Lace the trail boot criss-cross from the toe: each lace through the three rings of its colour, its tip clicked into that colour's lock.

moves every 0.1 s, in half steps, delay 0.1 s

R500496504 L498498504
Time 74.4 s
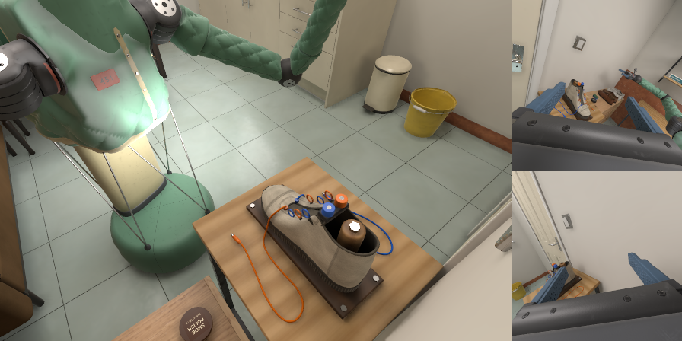C547 R440556265598507482482498402110e262564300 L554540430476507403406475521110e532646533

R502498508498498500500 L498500502500502498500
R509502514494494500500 L498504498500506494500
R515508523490488500500 L496508490499512488500
R524514531486484501500e527524475 L495512486501516486500
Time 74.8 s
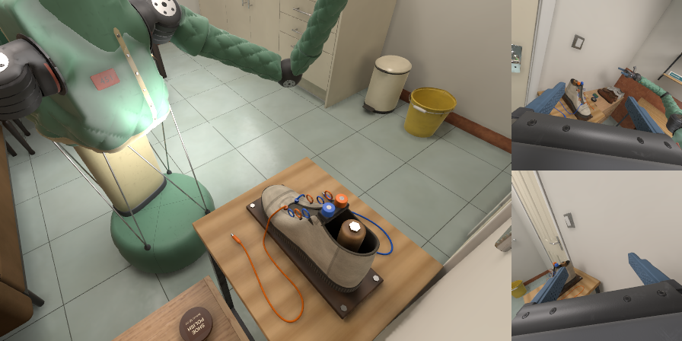C547 R441557266599507485485495401110e263564299 L554541429474508404406478524110e532646532

R526516535484482499500e531546470 L493516482501518484500
R536522548482478499500 L491522476501520480500
R549534562478474499500 L488532469501524476500
R562540575474470499460 L488536463501526474500
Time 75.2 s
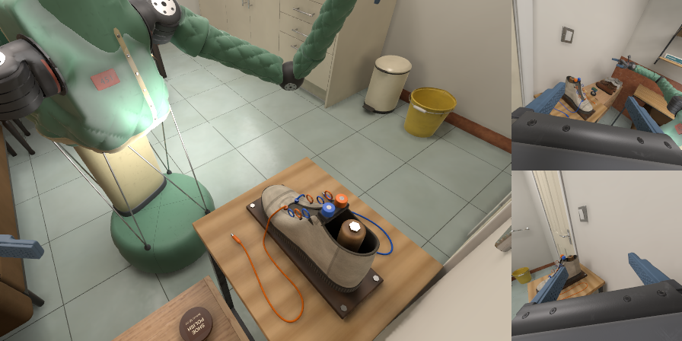C547 R447562274600506498499484401110e267570295 L552545424462513408407490536110e534646526

R568546581472468499460 L490542458501528472500
R568548585472468499460 L488544457503530472500
R568550585472468499460 L488546455503530472500
R566550583474468501460 L490544456501528472500
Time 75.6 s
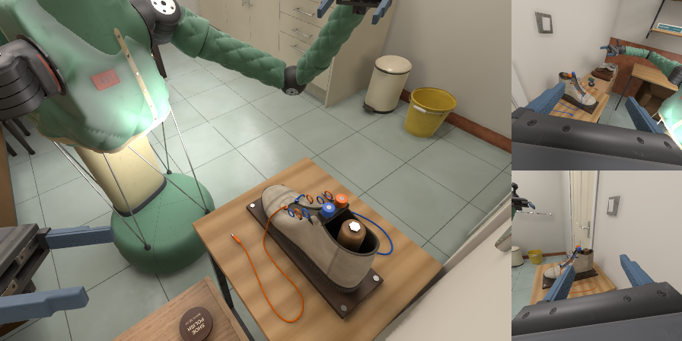C547 R461572290598506519520466408071e280576286 L550554415448523418416506555110e535646517

R568552583472468501460 L490544456501528470500e507496444
R566550579472468499475 L490544458503528470500
R568552577474468499500 L488546459503530472500e510486455
R568552575478472499500e606514457 L490546458503530472500e517468487
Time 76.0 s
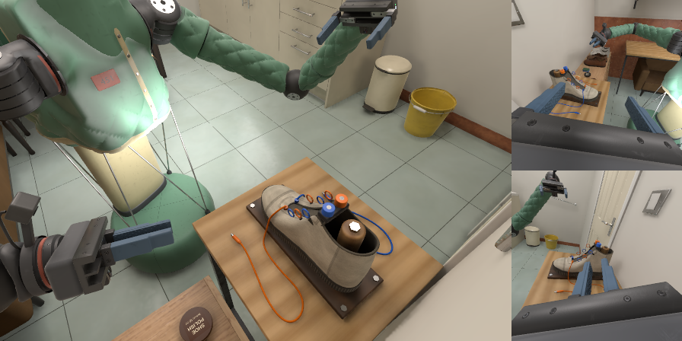C547 R475584306592512538539449423018e296578277 L548564405438536430432521570110e537645507

R568554575482480501500 L492546458501528472500e525450513
R570550571488488501500 L494544462501528470500e529440523
R571552569494494500500 L494546462501528472500e528442509
R573554562 L494548460503528472500e524448493
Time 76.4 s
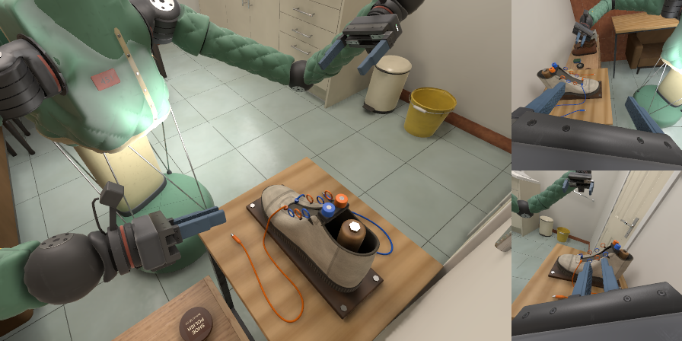C547 R490595320586517549548442435018e316580270 L547574396433550444455532583110e541636507

R571556557 L494548458503528472500e524446491
R566552549 L494546460501528470500e524438497
R560546541 L496548464501528470500e524434495
R550538532 L496546464501528472500e519444481
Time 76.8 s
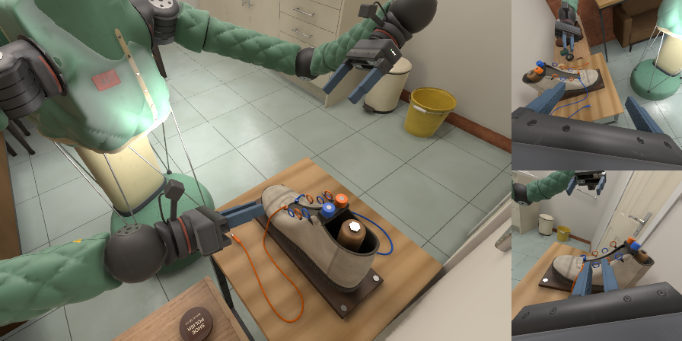C547 R504607331585517549549441435018e336583266 L546585387435563459480538590110e547623507

R541532522 L496550462501528472500e517448471
R531524511 L496550460501528472460e514454463
R518512505 L496548462501528470460e514448463
R508506504 L498550462503528470460e510458463
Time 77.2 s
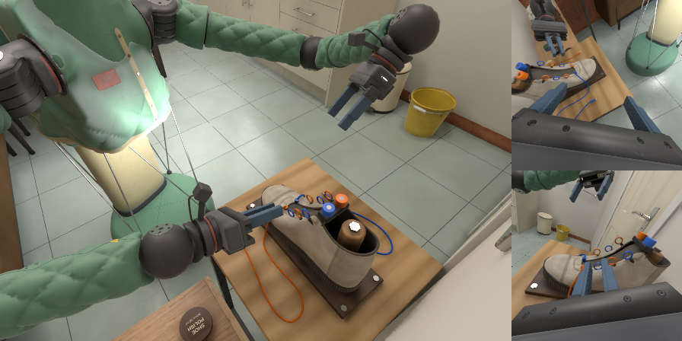C547 R513614335586517549549441435018e347586265 L545596379441576473507538592093e550612504

L500550466501528470460e508464456
L498554464501530470464e506464462
L500554466501528470500e504470462
L502552468501528472500e502480454
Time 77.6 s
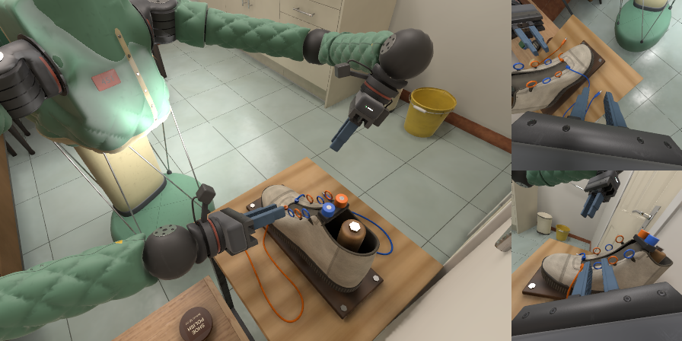C547 R513614335586517549549441435018e348587265 L545607371454588485533533588028e552603498

L501554470501528472500e498496452
L503558472503528470500
L501556474501528470500
L503554480501530472500
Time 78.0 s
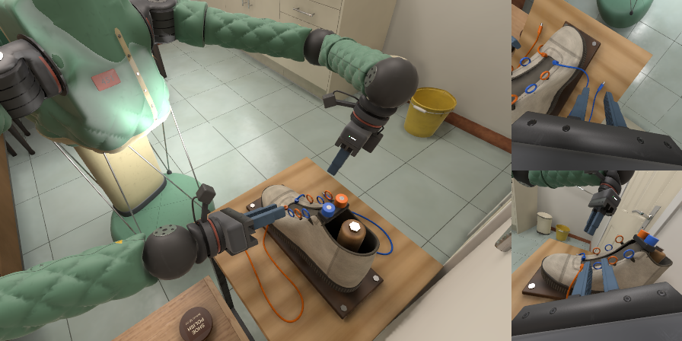C547 R513614335586517549549441435018e348587265 L546620364471595494556522580028e553600490

L503548486501530472500
L506540492501528472500
L504532496501526472500
L504522500501522476500
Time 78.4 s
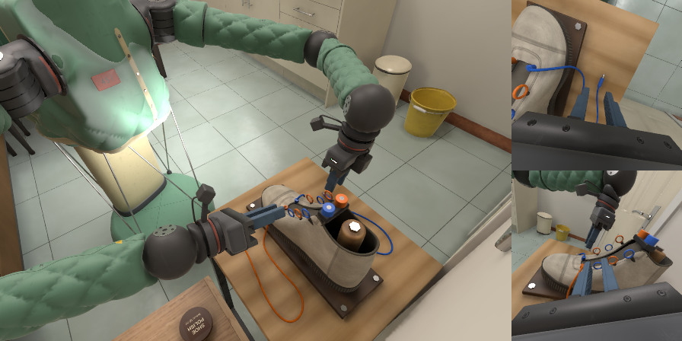C547 R513614335586517549549441435018e348587265 L547630361489599499574509566028e552600486

L504514500501516484500
L502506502502510492500
L500500502500504496500
hold
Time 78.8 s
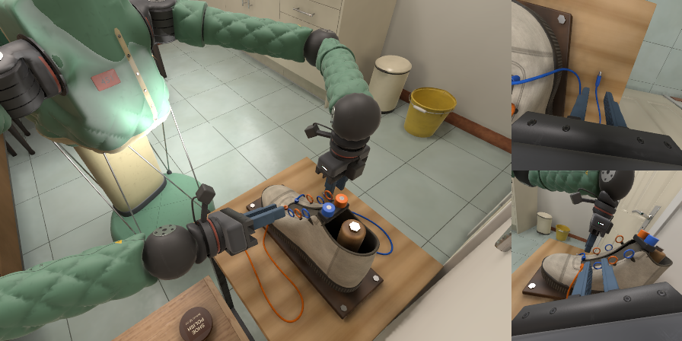C547 R513614335586517549549441435018e348587265 L548633361500600500582500558028e552599485

hold
L500498504
hold
R498494506 L500496506
hold
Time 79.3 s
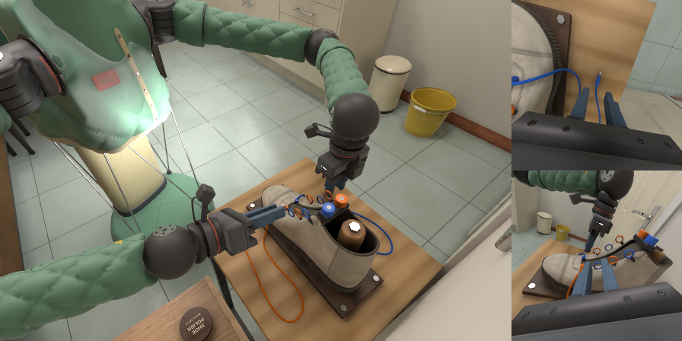C547 R513614335586517549549441435018e348587265 L548633361500600500581500558028e552599485

hold
hold
L498510502
L498522502
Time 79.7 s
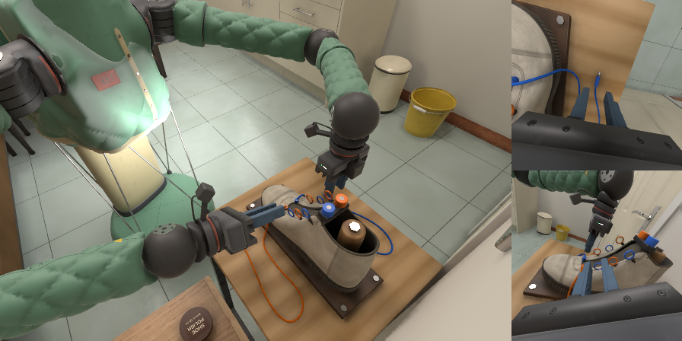C547 R513614335586517549549441435018e349586265 L548633361500600500581500558028e552598486

L500534502
L500536500
R500496504 L498532500
L498524502
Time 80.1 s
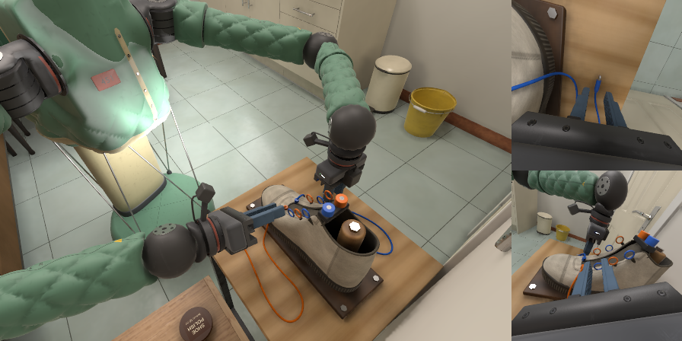C547 R513614335586517549549441435018e349586265 L548640361500600500581500558028e552601486

L500514502
L500508502
hold
hold
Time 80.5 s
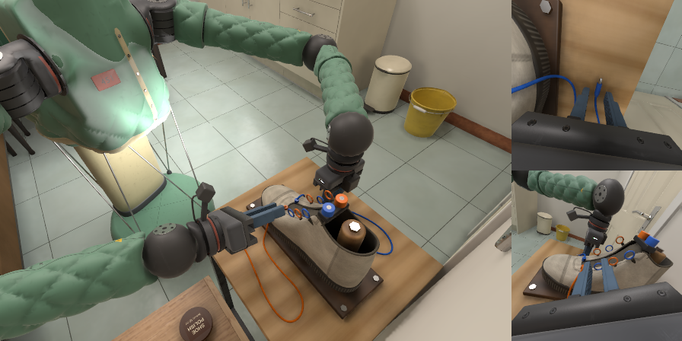C547 R513614335586517549549441435018e349586265 L548643361500600500581500558028e552603486

L498500502500500500472
hold
hold
L500500504
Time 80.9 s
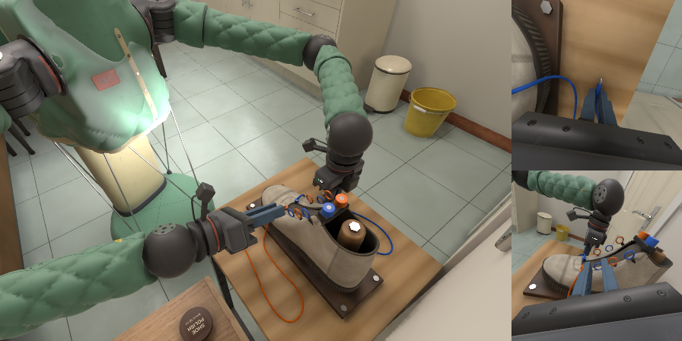C547 R513614335586517549549441435018e349586265 L548643361500600500581500558008e552603486

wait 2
L500494504
L498490504498498500500
L494478504494490500500
L492468504492482500500
L488456505488474503500
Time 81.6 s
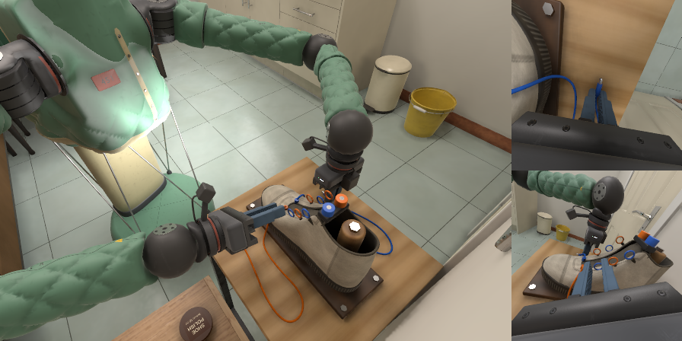C547 R513614335586517549549441435018e349586265 L547642361500600499580501560007e552603487

L486450505486468503500
L482446507484464503500
L480444509484464503500
L475448511482464503500
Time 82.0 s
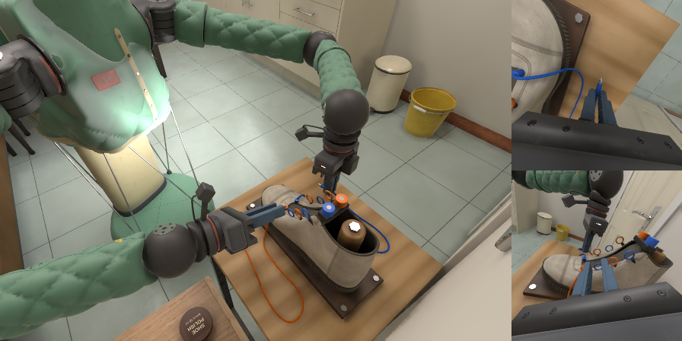C547 R513614335586517549549441435018e349586265 L545633362500599489565508576007e552602491

L471452513484466503500
L465458518484466503500
L459464518484464503500
L453472514484464505500
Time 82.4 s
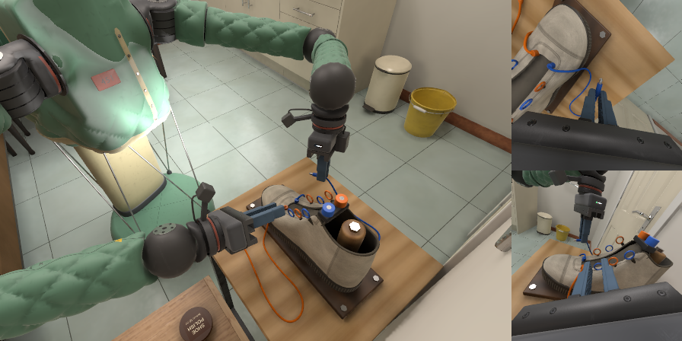C547 R513614335586517549549441435018e349586265 L539623364503598478544518588007e553602497

L450476508484466505500
L450480494484466503500
L453484480484464503500
R500498502 L458488466484466503500
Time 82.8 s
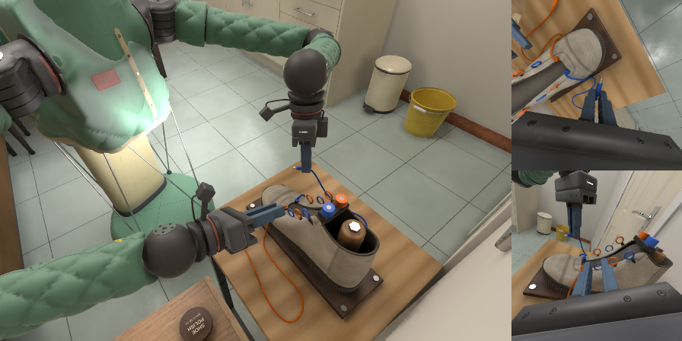C547 R513614335586517549549441435018e349586265 L529618365507595468520530593007e552604499

R502500502 L464490458484466503500
R506504502 L472490453484466503500
R508504502 L480490453482464503500e489526448
R508506502 L494490454482464501500e490526454
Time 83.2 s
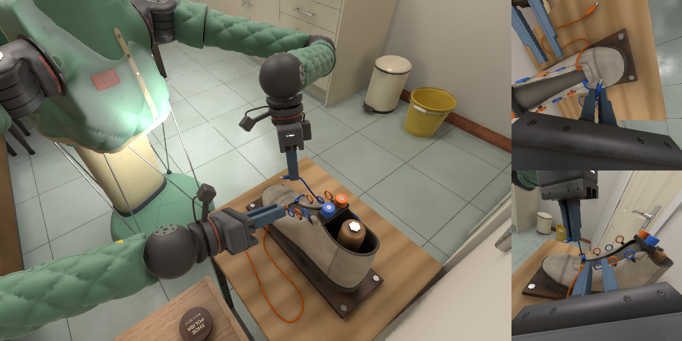C547 R514615335586517549549441435018e349587265 L522617356514591461496540592007e551606491

R508504504 L506492458484464501500
R508502504 L516494465484466503500
R508502506 L519498471484466503500
R506500506 L519502477484466501500
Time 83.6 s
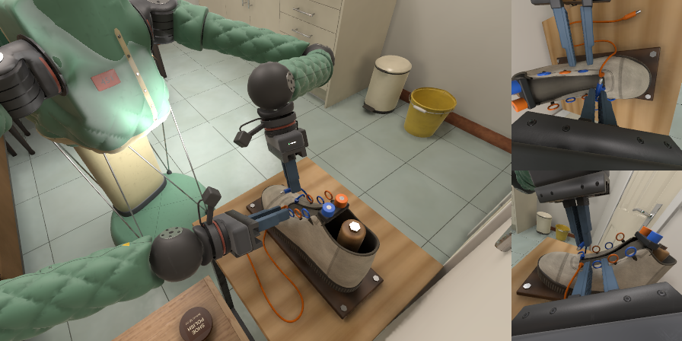C547 R515616335586517549549441435018e351589265 L522616347523586455473550582007e550610483

R504498506 L515506483484468501500
R502498504 L511508487486472501500
R502498504 L508506492490480500500
L506504496496490500500
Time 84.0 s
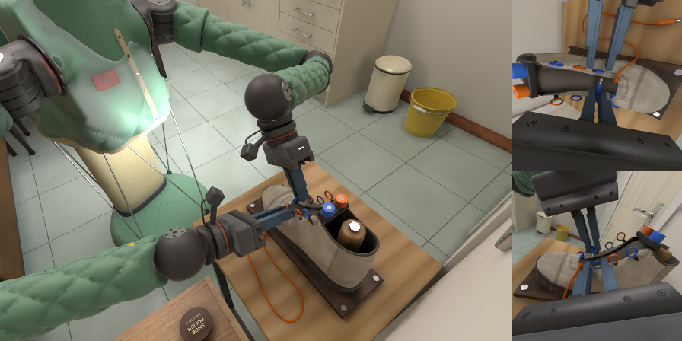C547 R517617335586517549549441435018e352589265 L526617343533582453455558568007e548614480

hold
L502500502
hold
hold
hold
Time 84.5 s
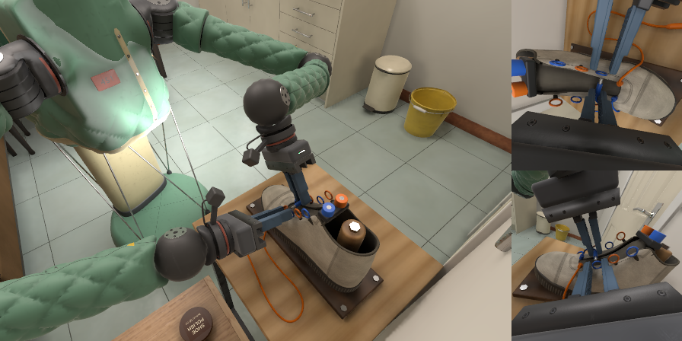C547 R517617335586517549549441435018e353589265 L526618342535581453452559565007e548615479

R502498504 L500502498500498500500
R506500504 L500506494500496500500
R506500504 L493506488
L483500487
L477496487
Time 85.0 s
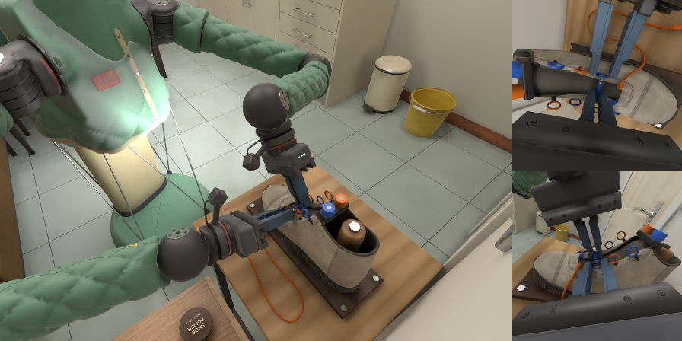C547 R518618335586517549549441435018e354589265 L526620340536581454451558564007e547616477

L477496487
L486496493
L494498496
L498498500
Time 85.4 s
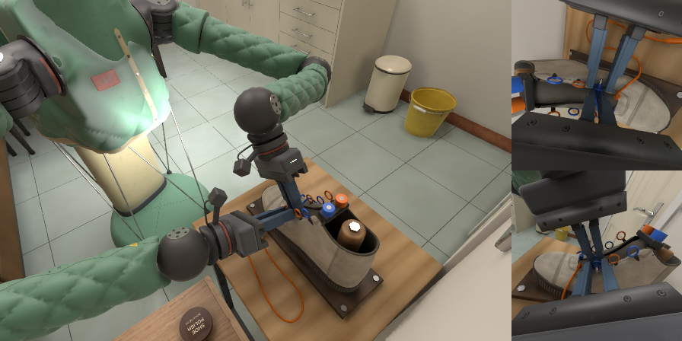C547 R518617335586517549549441435018e354589265 L522619337536581454451559564007e546616473

R500496504500500500482
hold
hold
hold
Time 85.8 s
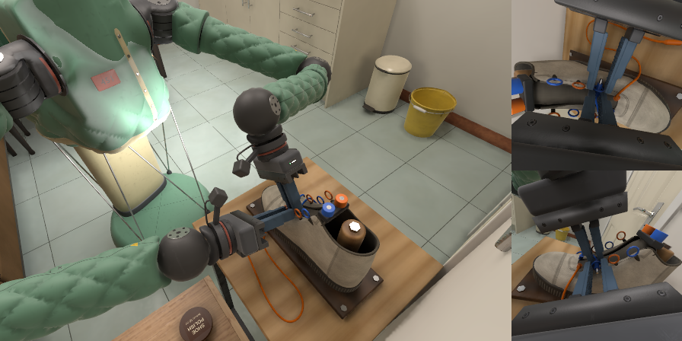C547 R518618335586517549549442435008e354589265 L522620337536581454451559564007e546616473

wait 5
L498496502500500500511
hold
hold
L498498504
R498498502 L500496506498500502500
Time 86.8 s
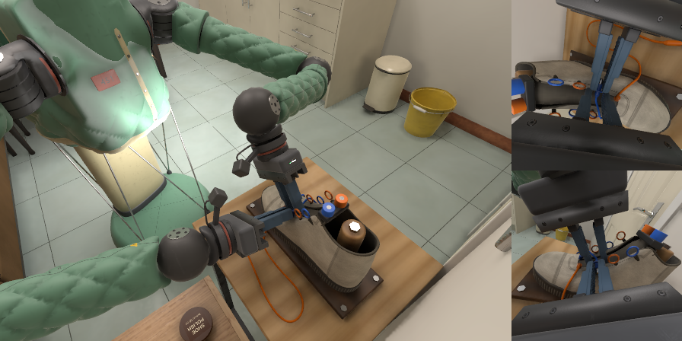C547 R518617335586517549549442435007e354589265 L522619337536581454451559564018e546616473

R486496493 L499486512496504506500
R473494485 L495474518493510510500
R465488486 L485470515487514517500
R468480496 L476478505485518521500
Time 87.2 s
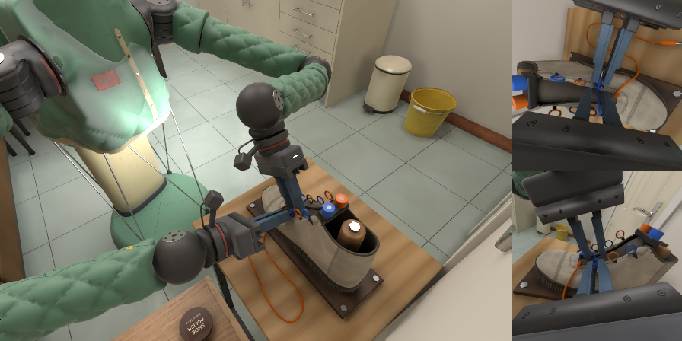C547 R515617333586517549549442435007e350590265 L522617338531581451450558564018e547616476

R474476503 L467488488483520523500
R482478505 L465498476483520521500
R490484504 L471502477485518519500
R494492504 L483502487489514515500
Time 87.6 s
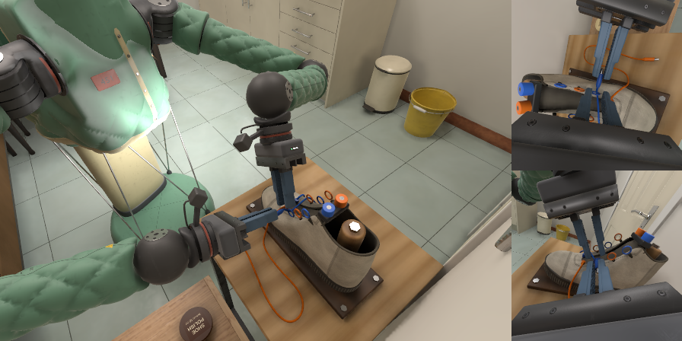C547 R510614333586517549548442435007e344588265 L516615336512578439450558564018e545622479

L494500496494508508500
hold
hold
L500496502498500500481
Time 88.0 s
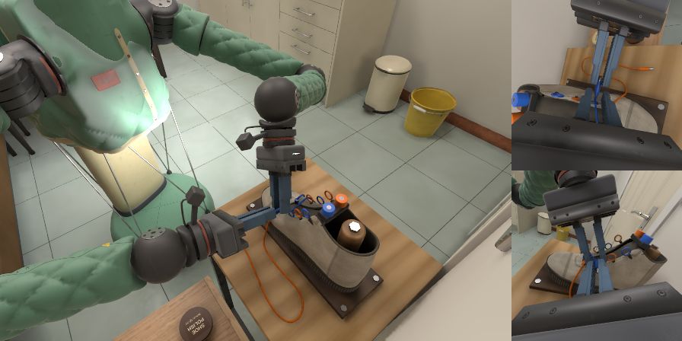C547 R509613333586517549549442435007e344587265 L514616334503576435451558565018e544626480

R500496504
hold
L498496504
R500496504498500500511
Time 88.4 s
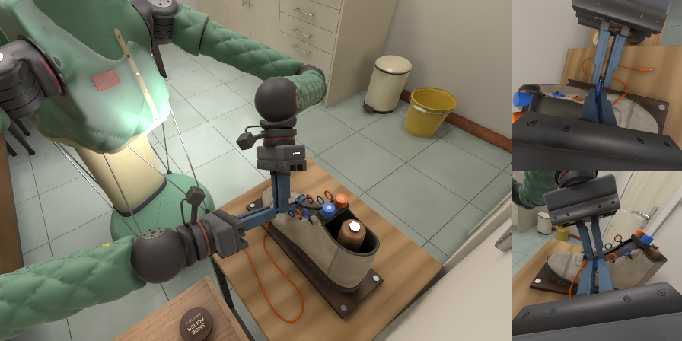C547 R509613333586517549549442435007e344587265 L514616334502575434451558564007e544626481

hold
R500496502
R500496502500500500500
hold
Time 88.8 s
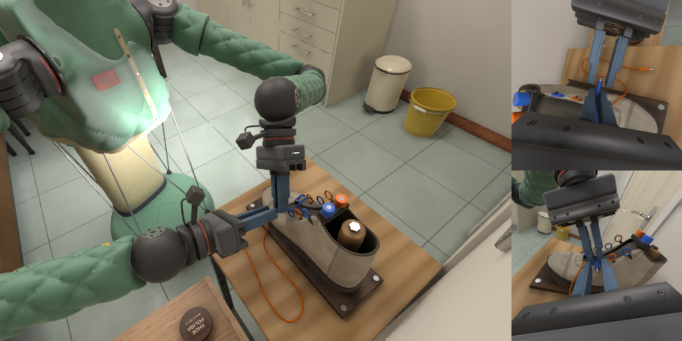C547 R509613333586517549549441435018e344587265 L514615334502575434451558564007e544626481

L504496508
R500496504 L511492513e498506506
R500492510496502500500 L525488525498500498500e501506520
R501486516494504502500 L534486530
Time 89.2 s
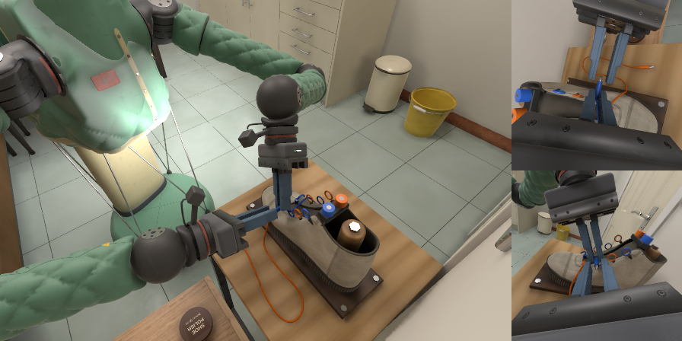C547 R509613333586517549549441435018e344587265 L515615336502575434451558564007e544626482

R505482520492506502500 L535486528496500496500
R509482518490508502500 L529488521496500496500
R511486517490506502500 L523492517496500496500
R513486515490506502500 L521492515494500496500
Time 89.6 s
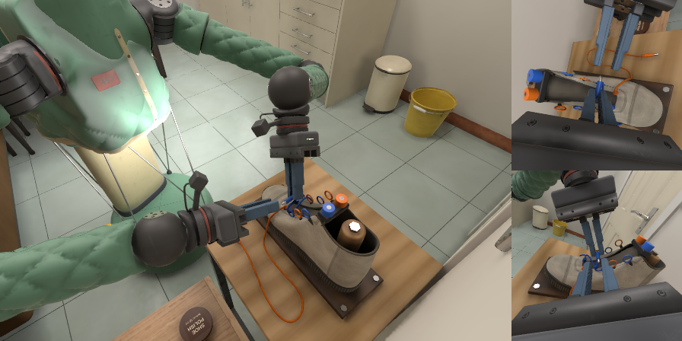C547 R511610336587521544546438437018e348572265 L522613341504573432452561563007e545626488

R515486515490506504500e546420508 L523494515494500496500
R525482515488510505500e563404515 L531492518494500494500
R537484516484512505500e581392524 L537492522492500494500
R547486518480514505500e594390531 L543490524490500493500
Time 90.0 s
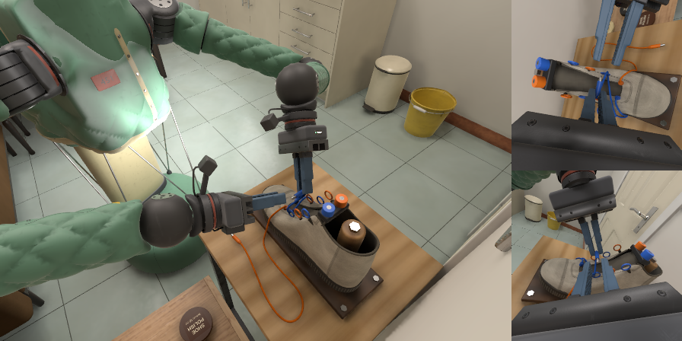C547 R515608338589526537545435439018e356553267 L527612344507570429454565560007e546626494

R553492515478514507500e600392541 L549494526490500493500
R555498509480514507500e604404547 L549494522490502493500
R548508500484512505500e590436540 L545502510492500494500
R538516494490508502500e569474525 L536504496494500496500
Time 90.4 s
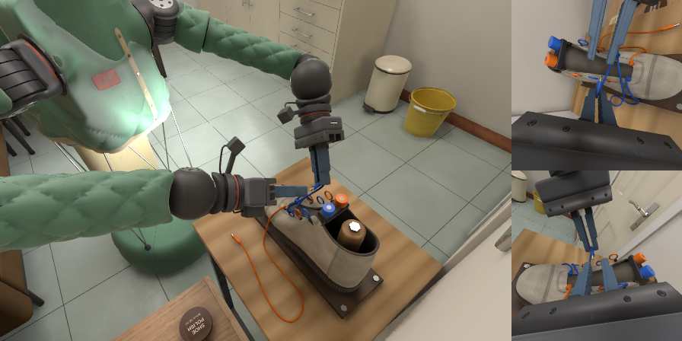C547 R526608340591534525542428444018e374530275 L537611348509565424458572556007e546627503

R526520491494504502500e549506510 L523508487
R520514493498502500500e534518500 L513506485500500498500
R512508497e522522497 L505504488
R506502500e516518497 L502500494
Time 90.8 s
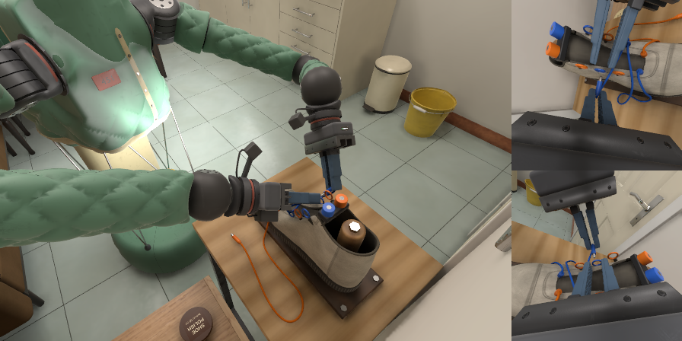C547 R531612339591535521541427445018e383527278 L542614345510564423459573555007e545628503

Re512514497 L500498500
hold
hold
hold
hold
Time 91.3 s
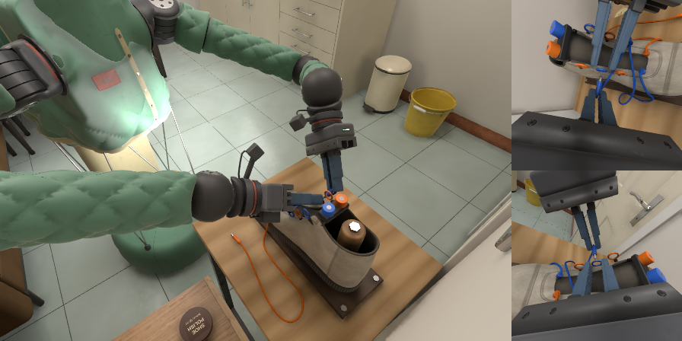C547 R532612339591535521541427445018e384527278 L543614345510564423459573555007e545628502

hold
L498496500
L496496498
R498496500
hold
L500496502
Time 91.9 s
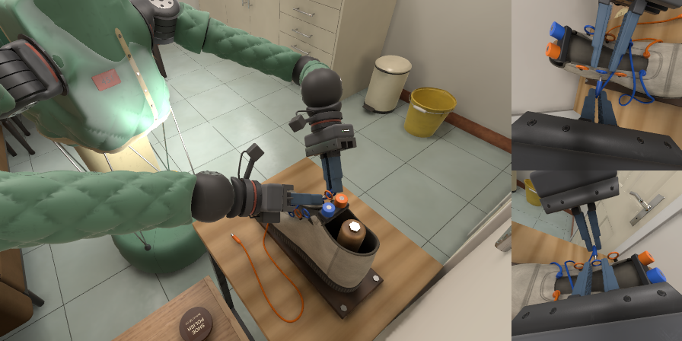C547 R532612339591535521541427445018e384527278 L542614344510564423459573555007e545628502

hold
R500498502 L498496500498502502500
R502500502 L496498494496504504500
L489500489496504504500
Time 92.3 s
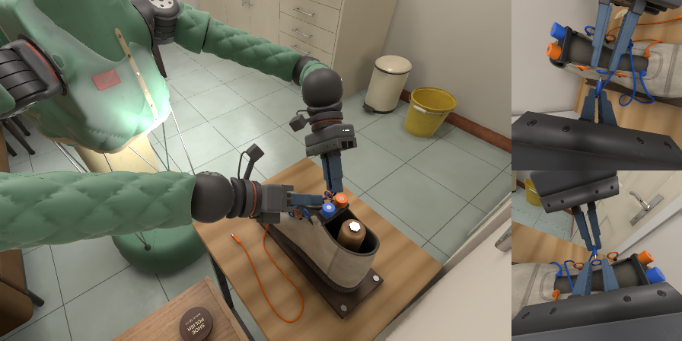C547 R532612338591535521541427445018e384528278 L542614344509563423459573555007e545628502

L481498485
L477496485
L475496487
L482498491500502500500
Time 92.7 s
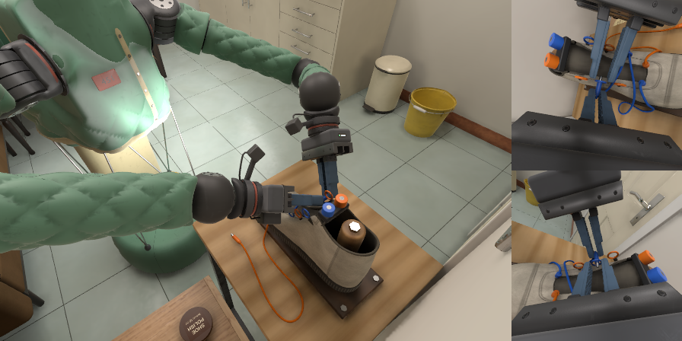C547 R532612338591535521541427445018e384528278 L539614341507562422459573555007e545629499

L488498495
R500498502
L498496500
R500496502500500502481
